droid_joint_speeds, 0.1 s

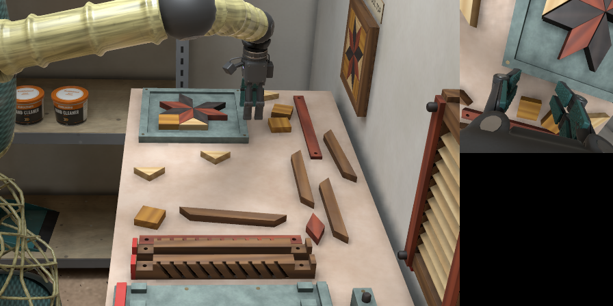R joints 107 12 59 85 111 66 67, 790 84 66, -1 0 -100, 5 100 0, 66. Torso joints 585. Base. Camera 407 -1704 1005, 16 85 -51, 99 -16 4

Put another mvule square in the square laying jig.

[-0.18, -0.15, 0.04, -0.61, 0.07, 0.14, -0.48, 0.41, 0.000, 0.000, 0.000, 0.00]
